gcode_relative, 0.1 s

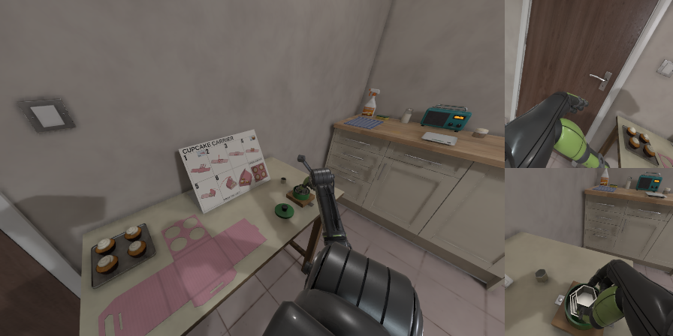R 291 -725 70, 51 -8 -85, -18 -98 -1, 19, tips 15 23 124, 15 69 125, 7 45 62, -10 43 56, -22 42 51. L 387 314 246, 46 -75 -46, -88 -44 -16, 96, tips 15 12 123, 21 -106 124, 4 -106 125, -13 -107 122, -28 -104 102. Base. Head -51 31. Camera 76 -71 562, 54 -67 -51, -78 -63 0

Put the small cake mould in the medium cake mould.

T1 G91 G1 X-0.1 Y0.3 Z-1.8 A0.0 B0.0 C0.0 S3.4
